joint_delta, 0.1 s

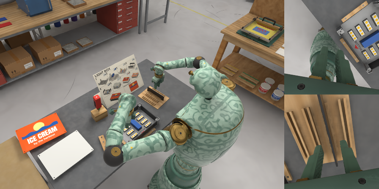R joints 87 33 -103 75 -116 86 13, 543 -219 117, -1 1 -100, 9 -100 -1, 31. L joints 123 75 -106 134 141 -115 -44, 323 307 312, -1 0 -100, 64 -77 -1, 15. Torso joints 393. Base. Camera -185 758 1305, 46 -50 -73, -70 -71 5

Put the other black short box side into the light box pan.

R466479501464496471504500 L499499500499500500499500 B500500500
